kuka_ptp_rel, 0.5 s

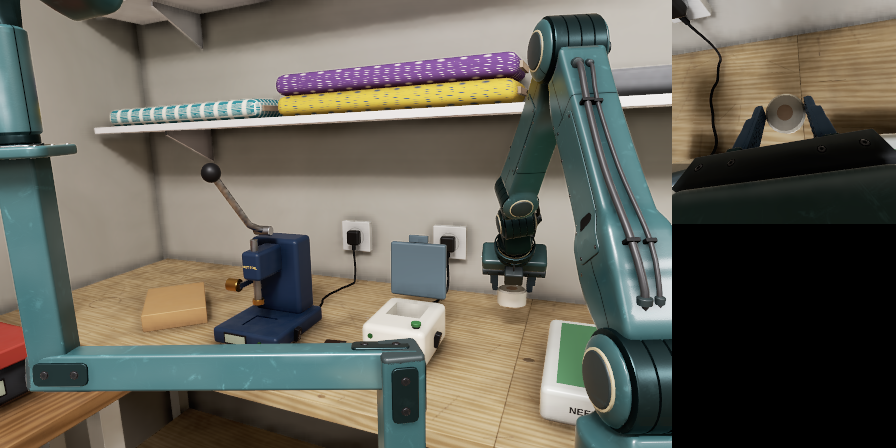R joints 8 29 118 11 -8 14, 530 -131 962, 62 -29 -73, -42 -91 0, 54. Camera -358 304 1288, 98 -9 -20, -10 -99 -4

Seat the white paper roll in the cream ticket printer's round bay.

PTP_REL {A1 -6.00, A2 -10.16, A3 10.45, A4 -8.97, A5 -1.68, A6 -11.42}
GRIP(49.2)
